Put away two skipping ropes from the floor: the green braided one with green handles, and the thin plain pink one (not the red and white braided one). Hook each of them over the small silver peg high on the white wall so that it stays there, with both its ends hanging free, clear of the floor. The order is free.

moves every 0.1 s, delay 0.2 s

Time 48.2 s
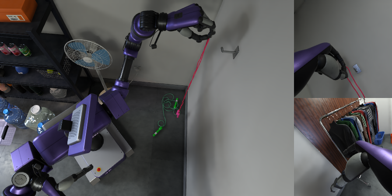C565 R433774251584546530532503405168t526481716i537682718m507683719r478684713l451681680e318795170 L586688433582558494443582505000t530429697i533409699m511421610r482424598l461427589e475775503

hold
hold
L504499498
L510499495e506488490
L516499492500500501500
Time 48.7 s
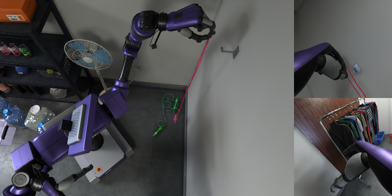C565 R433774251584546530532503405168t526481716i537682718m507683719r478684713l451681680e318795170 L587687433582557493443582505000t530429697i533409699m511421610r482424598l461427589e475775503

L518498490
L520496490
L521497491
L523498493
L524499496
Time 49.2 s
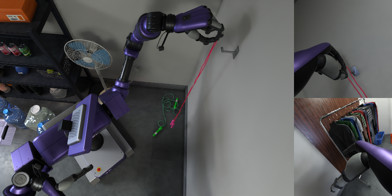C565 R433774251584545530532503405168t526481716i537682718m507683719r478684713l451681680e318795170 L598687427580559494441580505000t530429697i533409699m511421610r482424598l461427589e478769498

L525499498
L524499499
L525499499
L523500497
L517500490
